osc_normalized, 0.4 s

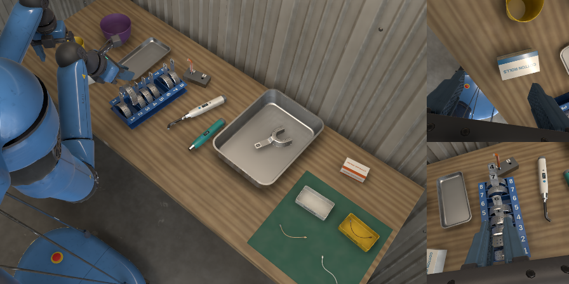R 542 32 188, 64 -14 -76, -22 -98 0, 19. L 509 288 142, 6 0 -100, 64 -76 4, 94. Base. Camera -52 -619 1145, 47 27 -84, 55 -84 4

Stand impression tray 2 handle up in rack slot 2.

[0.001, 0.002, -0.284, 0.000, 0.000, 0.000, 1.00, 0.000, 0.000, 0.000, 0.000, 0.000, 0.000, -1.00, 0.000, 0.000, 0.000]
